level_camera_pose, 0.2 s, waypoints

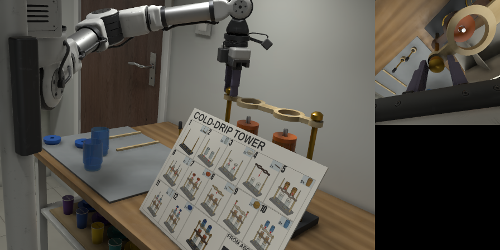R 141 246 1132, 1 100 0, 23 0 -97, 37. Base. Camera 548, 2 30 95, 100 -8 0
R535561533501600500523500403037 B500500500

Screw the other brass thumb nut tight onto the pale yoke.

R535561533501600500567499426037
